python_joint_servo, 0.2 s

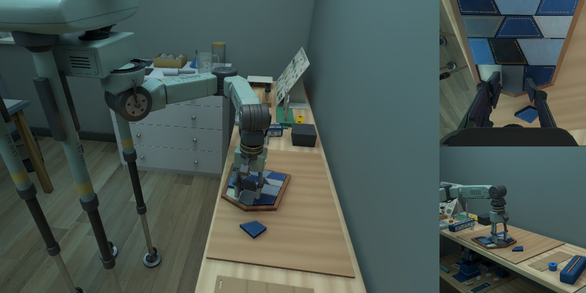R joints -52 88 87 126 90 94 24, 612 -71 48, 0 0 -100, 99 -13 0, 48. Torso joints 580. Base. Camera 655 -728 608, -17 83 -53, 98 20 0
arm.servo_j([-0.914, 1.533, 1.516, 2.191, 1.569, 1.635, 0.423])
arm.gripper.move(0.048)
torso.move(0.580)
base.move(0.000, 0.000, 0.000)

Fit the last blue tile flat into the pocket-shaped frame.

arm.servo_j([-0.882, 1.548, 1.495, 2.176, 1.546, 1.643, 0.318])
arm.gripper.move(0.061)
